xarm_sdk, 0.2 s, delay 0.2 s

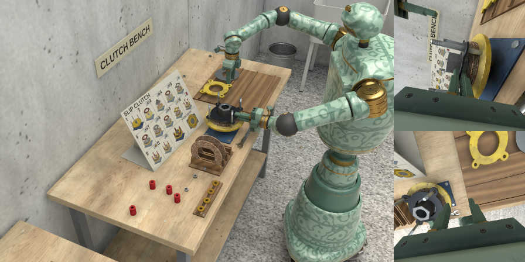R 559 -209 191, 0 0 -100, -37 -93 0, 43. L 520 -42 94, 94 -35 -5, -5 1 -100, 5. Base. Camera 592 1529 1273, 6 -77 -63, -100 -7 -1
right.set_servo_cartesian([558.9, -209.2, 190.7, -179.9, 0.0, -21.8])
right.set_gripper_position(330)
left.set_servo_cartesian([520.5, -41.8, 93.8, -92.7, -0.2, -110.5])
left.set_gripper_position(37)
base.move(0.0, 0.0, 0.0)

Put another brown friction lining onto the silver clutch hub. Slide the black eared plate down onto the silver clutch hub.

right.set_servo_cartesian([550.9, -305.2, 166.9, -180.3, 0.1, -33.3])
right.set_gripper_position(508)
left.set_servo_cartesian([520.2, -41.3, 92.4, -93.1, -0.1, -110.5])
left.set_gripper_position(152)
base.move(0.1, 0.0, 0.0)
